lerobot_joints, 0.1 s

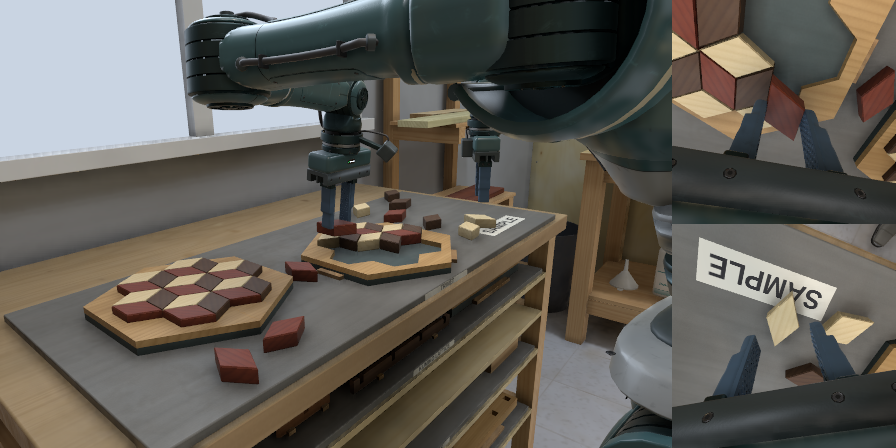R joints 90 55 -102 102 -92 79 5, 455 -268 83, -1 -1 -100, -68 73 0, 51. L joints 86 24 -96 89 80 -80 -102, 503 76 83, 11 2 -99, -19 98 0, 35. Torso joints 431. Base. Camera -160 575 314, 77 -58 -28, -61 -80 -2
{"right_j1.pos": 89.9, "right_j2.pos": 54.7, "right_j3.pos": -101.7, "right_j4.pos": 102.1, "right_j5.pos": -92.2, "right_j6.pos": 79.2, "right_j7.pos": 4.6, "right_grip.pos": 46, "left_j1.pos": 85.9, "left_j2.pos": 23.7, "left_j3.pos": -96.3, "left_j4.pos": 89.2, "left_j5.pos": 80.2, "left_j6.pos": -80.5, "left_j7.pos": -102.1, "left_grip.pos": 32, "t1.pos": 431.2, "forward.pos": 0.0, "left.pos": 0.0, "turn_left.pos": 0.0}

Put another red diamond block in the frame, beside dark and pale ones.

{"right_j1.pos": 89.0, "right_j2.pos": 54.5, "right_j3.pos": -101.9, "right_j4.pos": 101.7, "right_j5.pos": -93.0, "right_j6.pos": 78.1, "right_j7.pos": 4.9, "right_grip.pos": 46, "left_j1.pos": 85.2, "left_j2.pos": 23.6, "left_j3.pos": -96.6, "left_j4.pos": 89.1, "left_j5.pos": 79.6, "left_j6.pos": -79.9, "left_j7.pos": -101.9, "left_grip.pos": 0, "t1.pos": 431.2, "forward.pos": 0.0, "left.pos": 0.0, "turn_left.pos": 0.0}
